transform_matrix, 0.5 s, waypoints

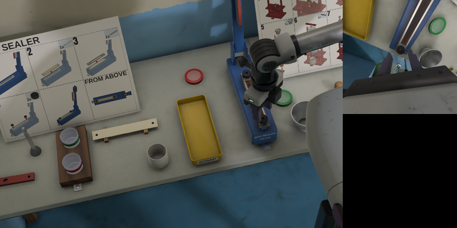R 574 164 127, 1 0 -100, 63 -77 0, 42. Camera -313 453 1384, 60 -3 -80, -19 -98 -10
matrix: 0.773 0.634 0.006 0.574 0.634 -0.773 0.005 0.164 0.008 0.000 -1.000 0.127; gripper: 0.042

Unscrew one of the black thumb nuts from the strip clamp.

matrix: 0.773 0.634 0.005 0.575 0.634 -0.773 0.006 0.161 0.008 -0.001 -1.000 0.093; gripper: 0.037
